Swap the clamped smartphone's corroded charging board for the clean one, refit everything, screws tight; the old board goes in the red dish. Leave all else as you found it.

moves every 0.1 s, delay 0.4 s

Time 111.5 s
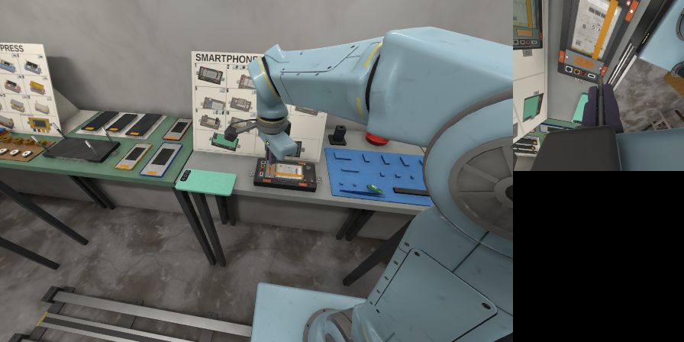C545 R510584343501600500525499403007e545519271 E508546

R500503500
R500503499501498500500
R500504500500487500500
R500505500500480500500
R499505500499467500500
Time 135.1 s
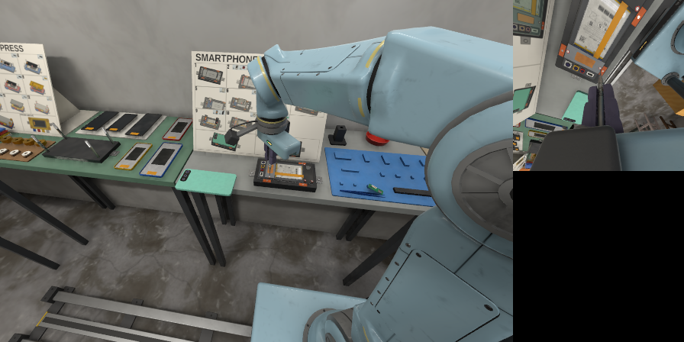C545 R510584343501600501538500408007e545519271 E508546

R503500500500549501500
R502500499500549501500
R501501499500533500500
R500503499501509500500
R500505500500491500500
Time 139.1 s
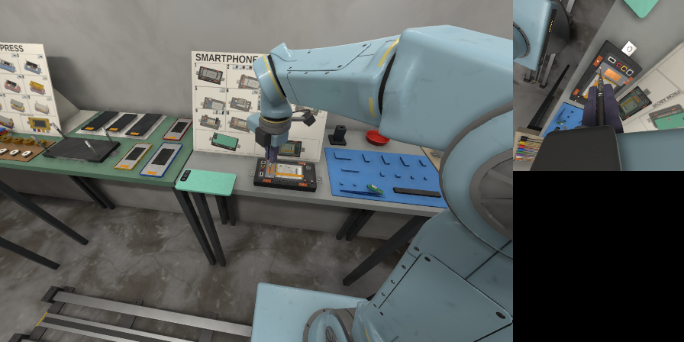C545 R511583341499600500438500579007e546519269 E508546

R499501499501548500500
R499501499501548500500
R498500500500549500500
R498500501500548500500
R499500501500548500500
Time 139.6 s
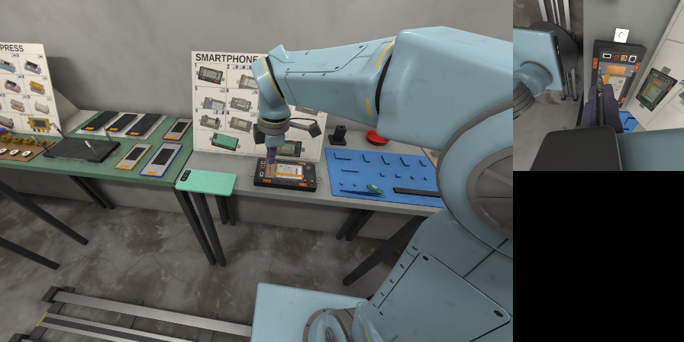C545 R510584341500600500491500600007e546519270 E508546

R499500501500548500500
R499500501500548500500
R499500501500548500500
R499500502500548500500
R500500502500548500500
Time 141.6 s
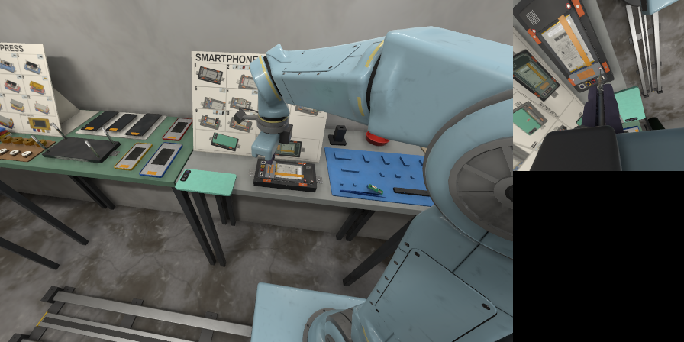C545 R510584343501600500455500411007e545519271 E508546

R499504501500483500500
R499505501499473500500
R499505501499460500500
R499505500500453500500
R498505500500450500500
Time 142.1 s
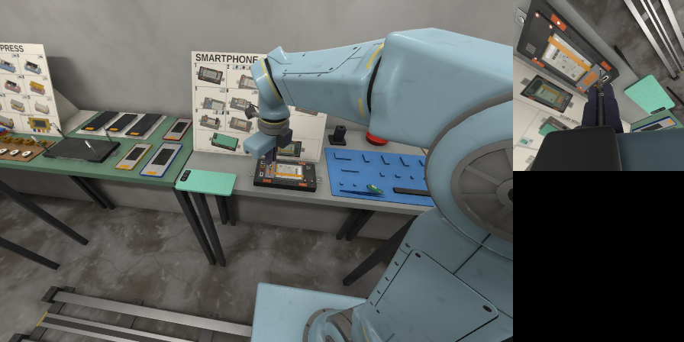C545 R510585343501600500435501424007e545519271 E508546

R499505500499450500500
R499505500499451500500
R498505500499451499500
R498505499500450499500
R499505499499450500500
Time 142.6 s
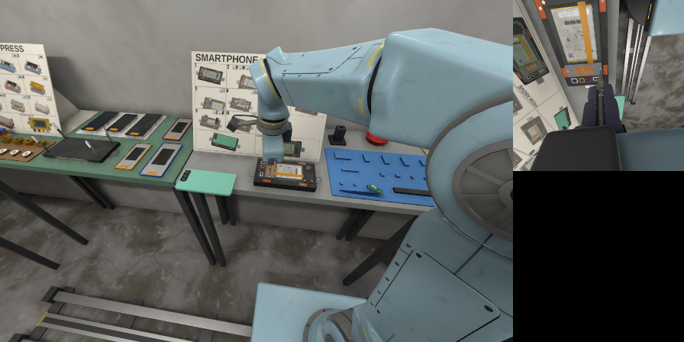C545 R510585343500600501508501400007e545519271 E508546

R499505499499450500500
R499505499499450499500
R500505498500451500500
R500505498500451500500
R500505498500451500500
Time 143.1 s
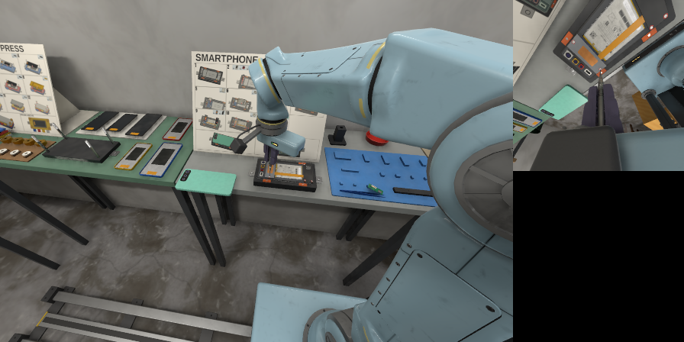C545 R509585342500600501584500446007e545519271 E508546

R501505499499450500500
R501505499499450500500
R501505499499450500500
R502505499500450500500
R502505499500450500500
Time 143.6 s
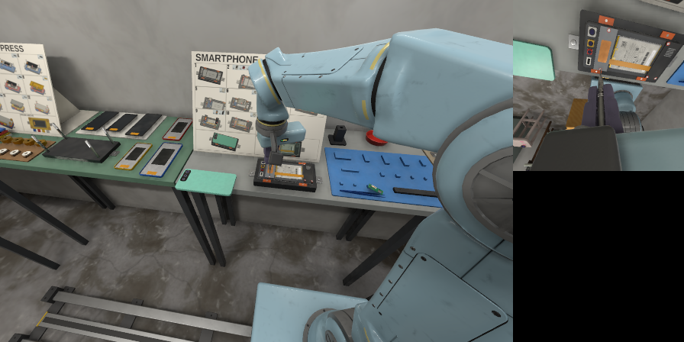C545 R509585342500600501594500534007e545519270 E508546

R501505499500451499500
R501505500499451499500
R502504501499451500500
R502503501499451500500
R501502501499452500500
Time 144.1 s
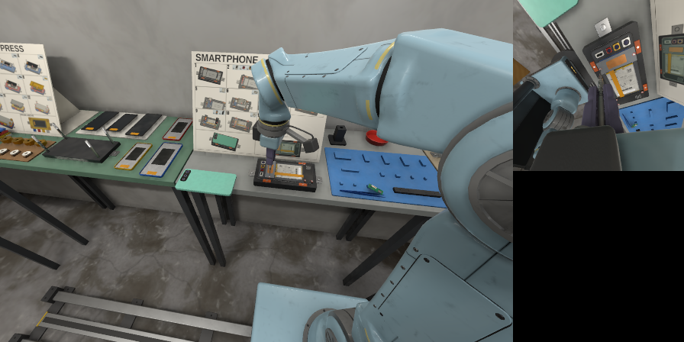C545 R510585341499600501528499596007e546519269 E508546

R500501502499465500500
R498500503500484500500
R497500503
hold
R500500501
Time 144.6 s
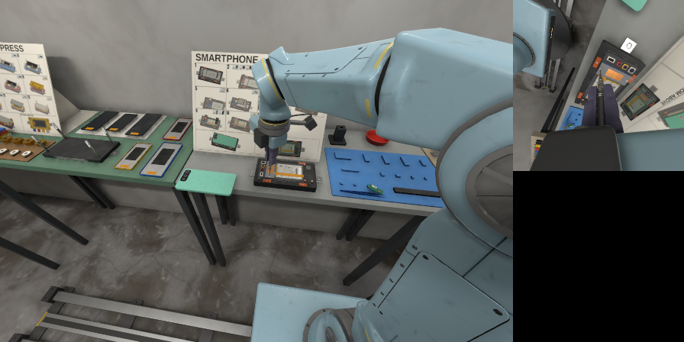C545 R510585341500600499441501581007e546519270 E508546

hold
hold
R501499498500513500500
R502497497500534500500
R501497496501547500500
R499499497501549500500
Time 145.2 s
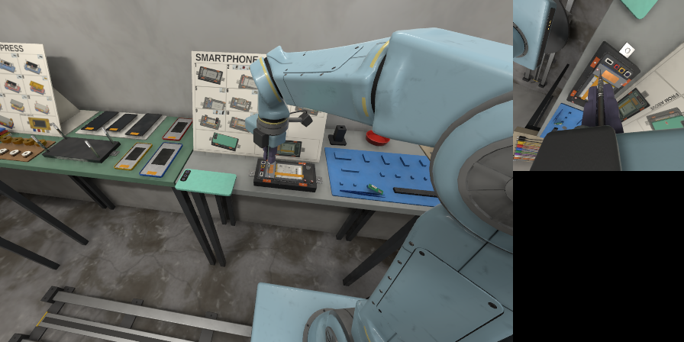C545 R510585342500600500438500578007e546519271 E508546

R499499499500548500500
R499500501500547500500
R499500501500547500500
R499500501500548500500
R499500501500548500500
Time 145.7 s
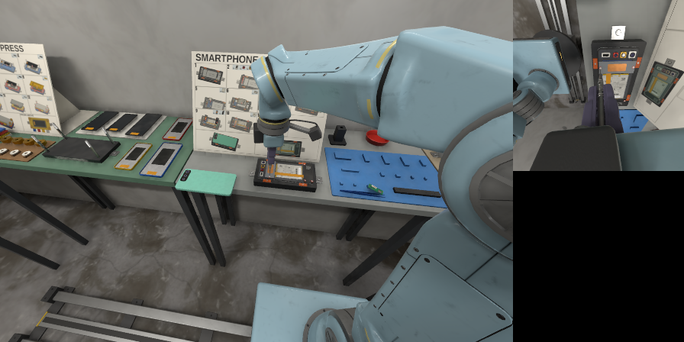C545 R510584341500600500504500600007e546519269 E508546

R499500500501548500500
R498500501501549499500
R499500501500549500500
R499501502500548500500
R500500502500548500500
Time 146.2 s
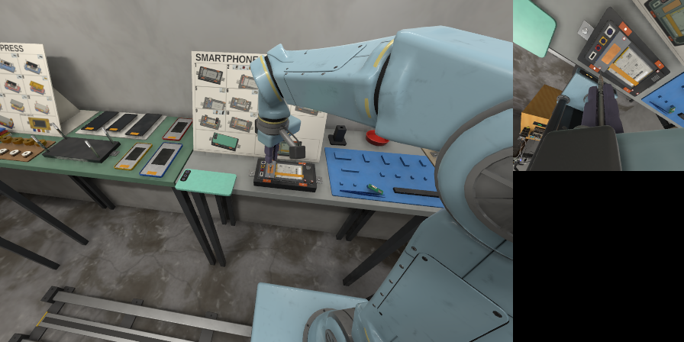C545 R510584341499600500581500559007e546519269 E508546

R500500502500548500500
R501500501500548500500
R501501501500548500500
R501501502500548500500
R500502501500539500500
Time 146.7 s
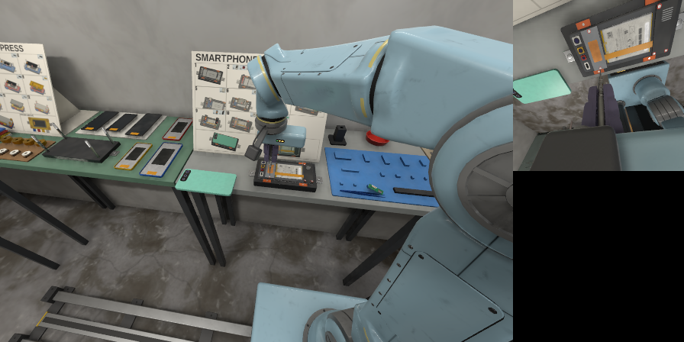C545 R509584342501600501593500462007e545519270 E508546

R500503500500516500500
R500504500500495500500
R500504500500485500500
R500504500500478500500
R500505499500465500500
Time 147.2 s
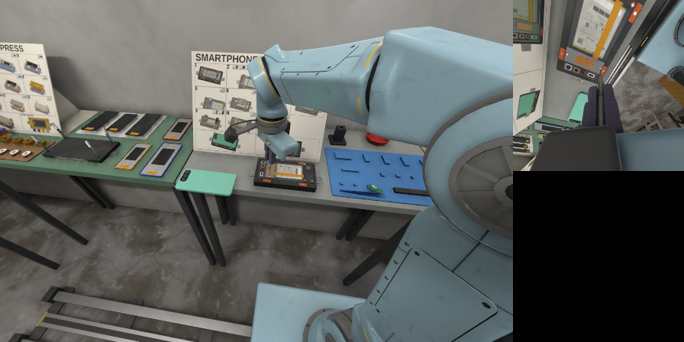C545 R509585343501600500546499411007e545519271 E508546

R499505499500454500500
R500505499500451500500
R500505499500450500500
R500505499500449500500
R501505499500449500500
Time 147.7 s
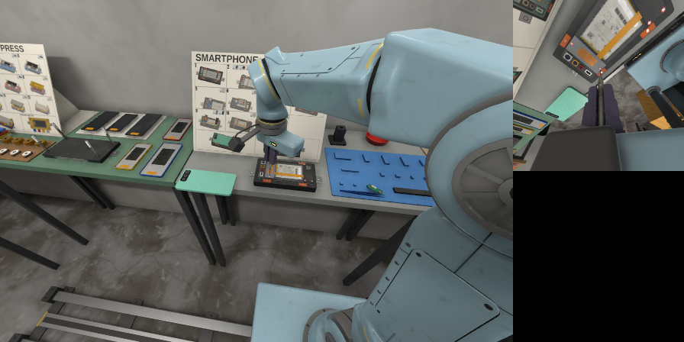C545 R509585342500600501585500447007e545519271 E508546

R501505499500450500500
R501505499500450500500
R500505499500451499500
R501505499500451500500
R501505499500452500500
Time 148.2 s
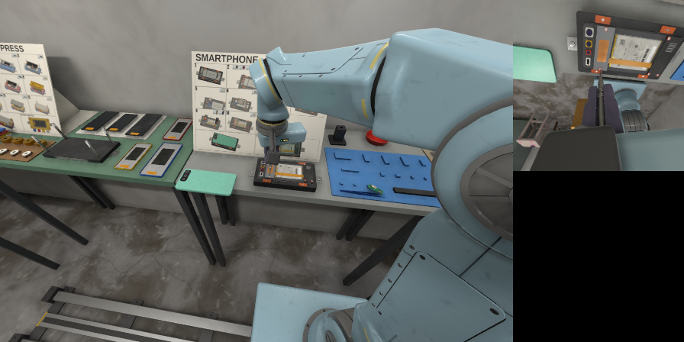C545 R509585342499600501593500538007e545519270 E508546

R501505500499452500500
R502504500499452500500
R502502501499452501500
R501501501500460500500
R500500504500478500500
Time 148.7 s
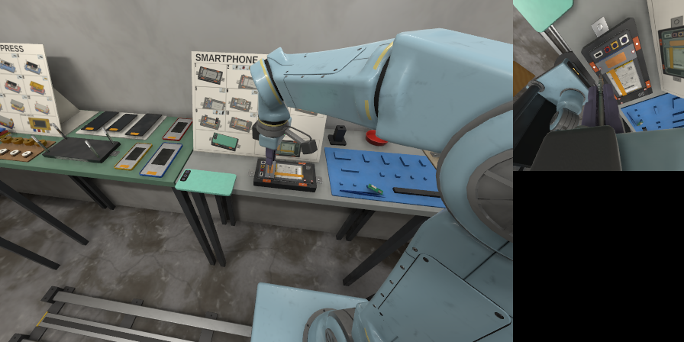C545 R510585341500600500527500596007e546519270 E508546

R500499505
hold
R499500500
hold
hold
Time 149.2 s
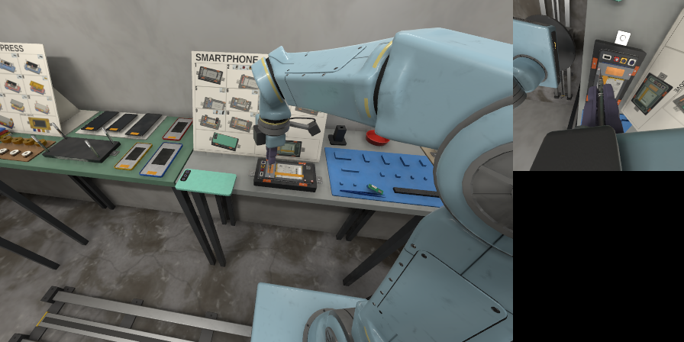C545 R510585342499600500473500596007e546519270 E508546

R500499498500520500500
R500497495500541500500
R500497496500547500500
R498499499500547499500
R498500501500548499500
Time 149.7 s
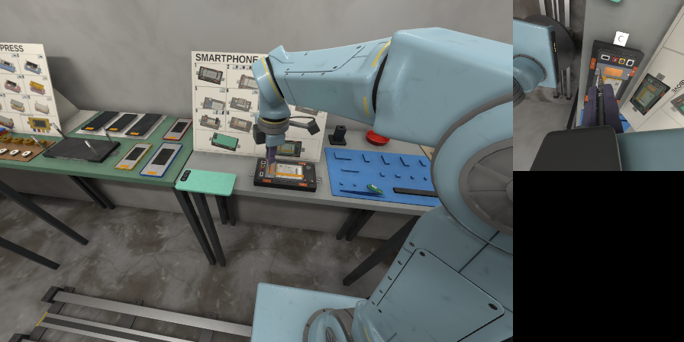C545 R510584342499600500485500599007e546519270 E508546

R499500500501548500500
R499500500501548500500
R499501501500548500500
R499501502500546500500
R499502501500528500500
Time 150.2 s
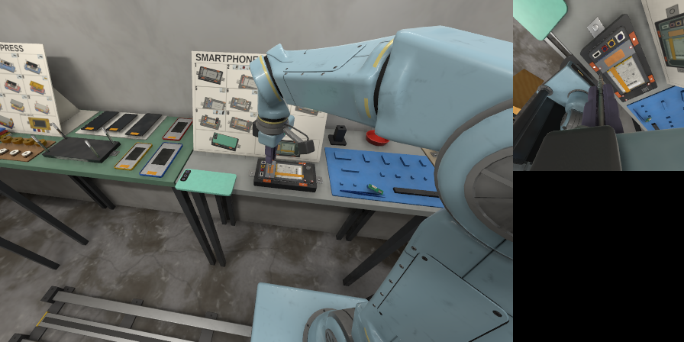C545 R510584341500600500562500579007e546519270 E508546

R500504500500504500500
R501505499500489500500
R500504499500483500500
R501505499499472500500
R501505499499459500500
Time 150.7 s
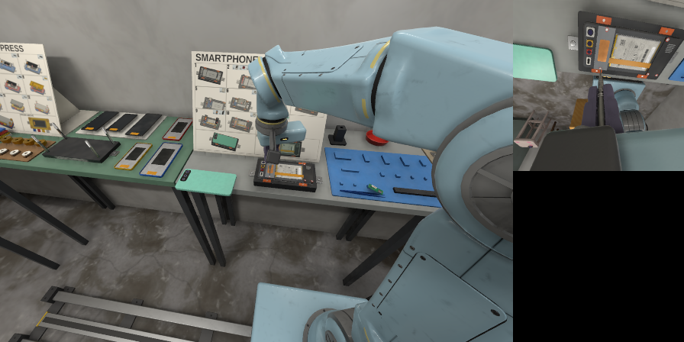C545 R509584342500600501598500521007e545519270 E508546

R501505499499453500500
R501505499499452499500
R501505499499452499500
R502505500499452500500
R502505500499452500500
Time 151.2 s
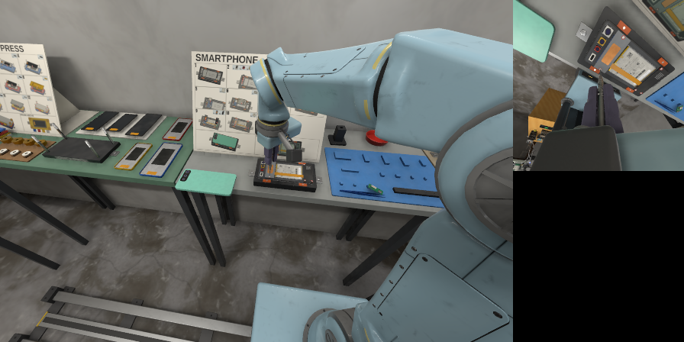C545 R509585341499600501568500573007e546519270 E508546

R502505500499452500500
R502505500500452500500
R502505501499452500500
R502504501499452500500
R502502502499452500500
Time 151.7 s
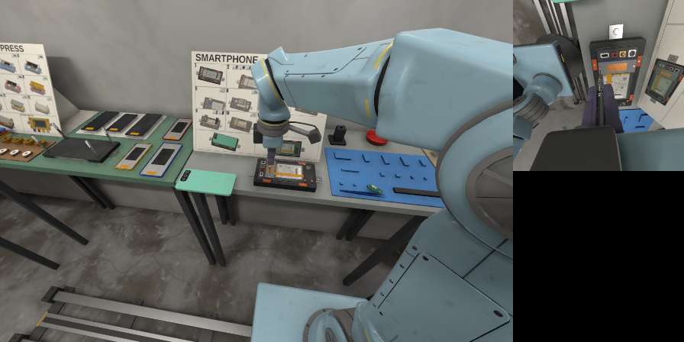C545 R510585341500600500493500600007e546519270 E508546

R501501502500458500500
R498500503500476500500
R496500503
R497500502500498500500
hold
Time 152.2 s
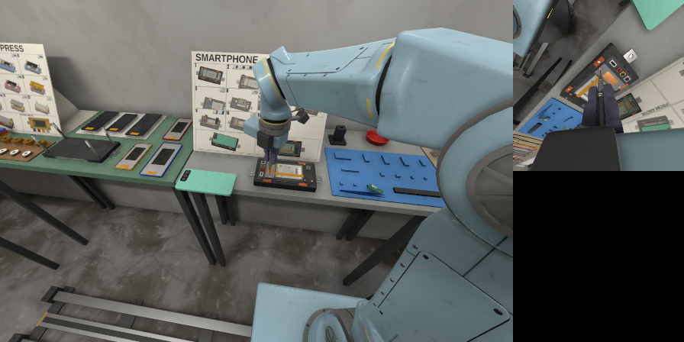C545 R511585342500600499415500552007e546519270 E508546

R499500500500500500500
hold
R500500500
R501499500500506500500
R500496500500526500500
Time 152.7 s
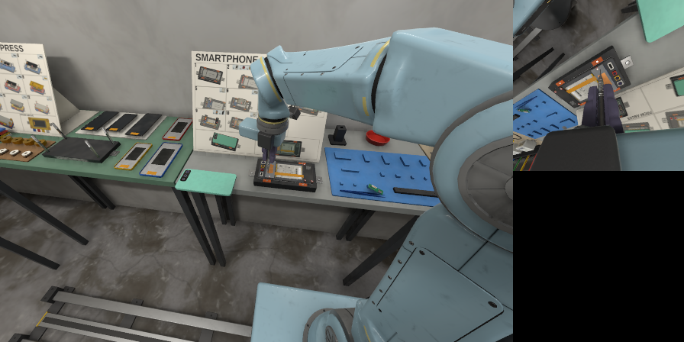C545 R510585342500600500411500546007e546519271 E508546

R499495500500543500500
R500497503500548500500
R501499506500549500500
R500500509500548499500
R501500511501548499500
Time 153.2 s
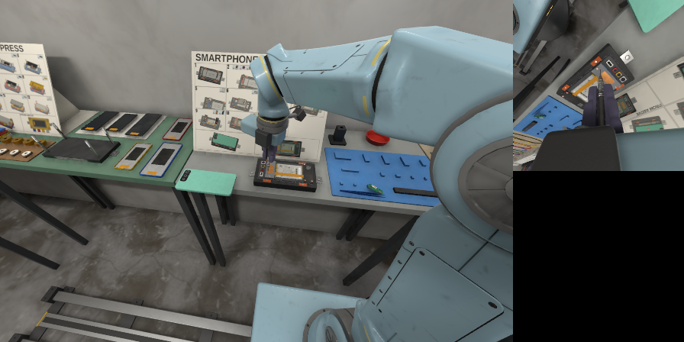C545 R509584342499600500426500568007e546519271 E508546

R502500514501550500500
R502500515501551500500
R502501516500550500500
R502500516500551500500
R502500515500551500500
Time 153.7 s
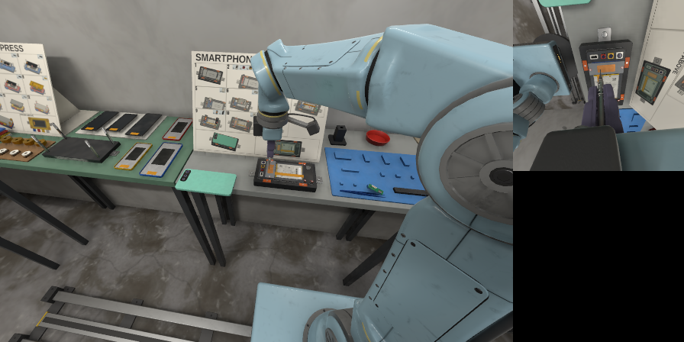C545 R510583347500600500511500599007e546520274 E508546

R502500513500551500500
R501501509501550500500
R500501506501546499500e500502506
R501501504500530500500
R501501502500511500500
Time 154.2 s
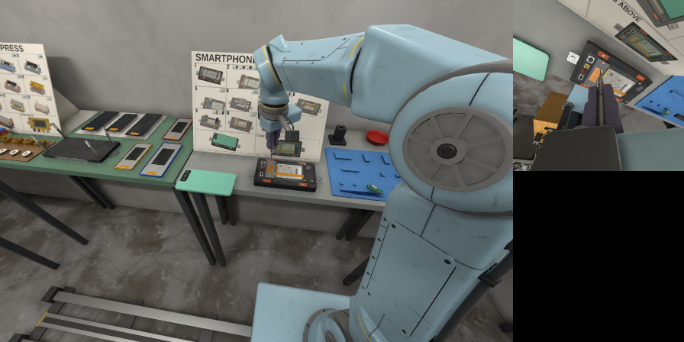C545 R511583356500600501592500539007e544522282 E508546

R499500500500502500500
hold
R500500500500502500500
R500501500500519500500
R500503501500538500500
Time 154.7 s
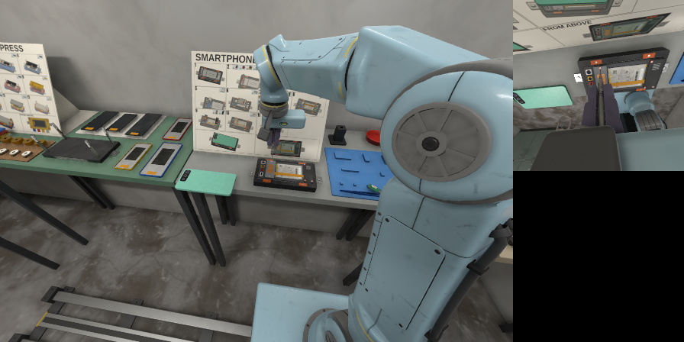C545 R511583358501600501600500495007e544522283 E508546

R500503502500547500500
R501501501500549500500
R501500501501550500500
R501500501501549500500
R502500501500549500500
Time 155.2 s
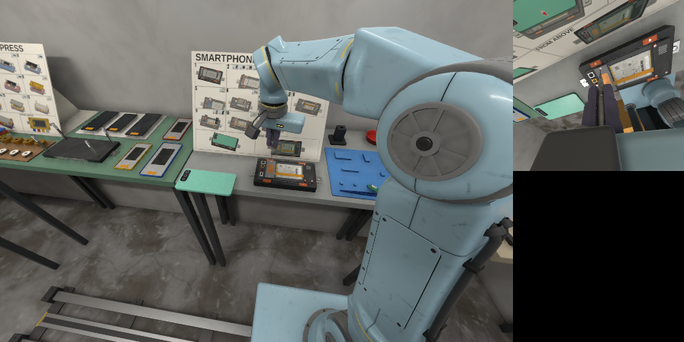C545 R511584358501600501590500457007e543522284 E508546

R502500501500550501500
R501500500501549500500
R502500499501550500500
R502500500500550500500
R502501500500540500500
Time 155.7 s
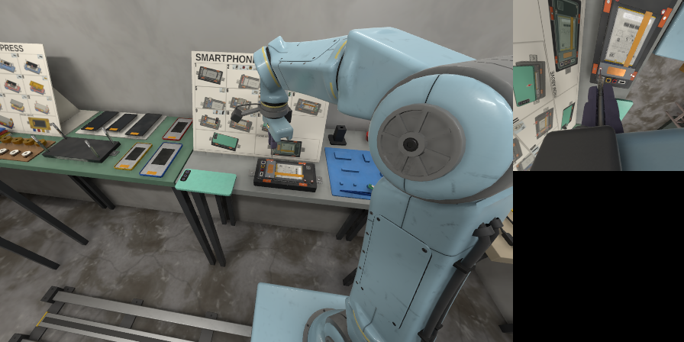C545 R512584359501600500519500402007e541522284 E508546

R500503500500520500500
R500503500
R500502500
hold
hold
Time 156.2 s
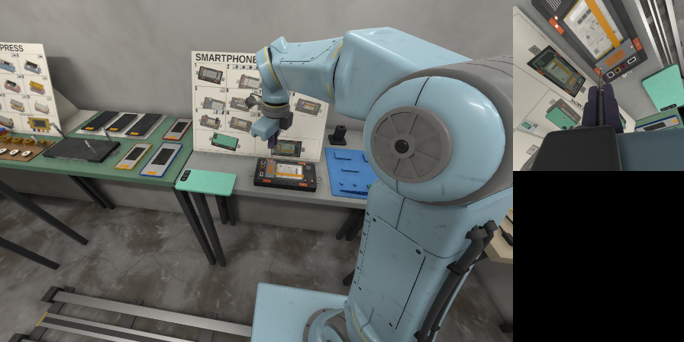C545 R513585359501600499439500420007e540522283 E508546

R500502500500499500500
R500502500500495500500
R500502500500490500500
R500503500500485500500
R500505500500480500500
R499505501499468499500
R498505500499456499500
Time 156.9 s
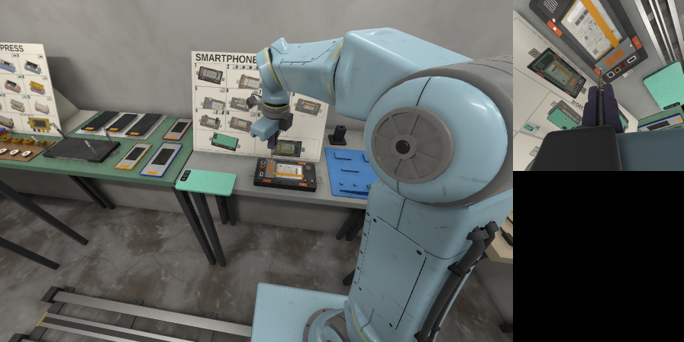C545 R513585359500600500443500418007e540522283 E508546

R499505500499450500500
R499505500499449500500
R498505500499448499500
R498505499500449499500
R499505499500449500500
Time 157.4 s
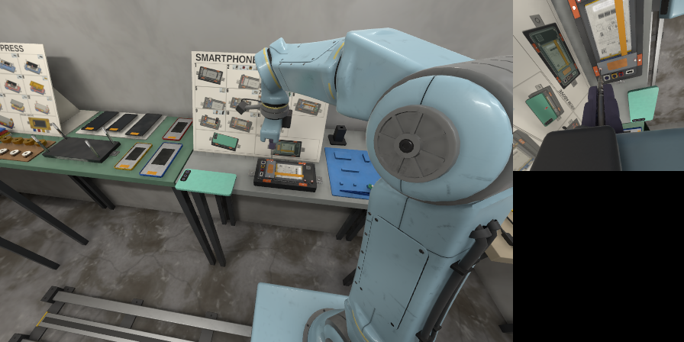C545 R512585359501600500488500401007e541522283 E508546

R499505499499449500500
R499505499499448499500
R499505498500449499500
R500505498500449500500
R501505499499448500500
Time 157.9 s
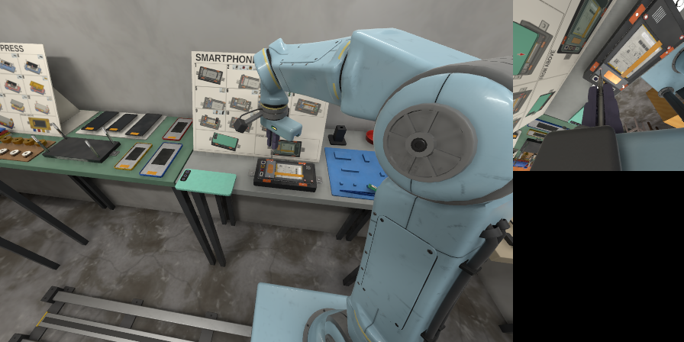C545 R512585358500600501574501432007e542522284 E508546

R501505499499449500500
R501505499499448500500
R501505499500448500500
R502505499500449500500
R502505499500448500500
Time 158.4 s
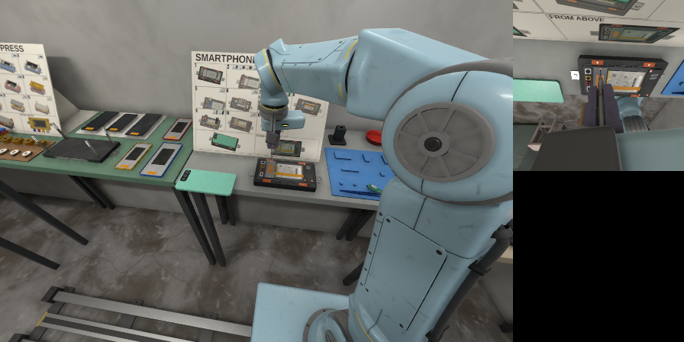C545 R511585357500600501598500522007e544522283 E508546

R502505500499448500500
R501505501499449499500
R502505501499449500500
R501505501499448500500
R501505501500448500500
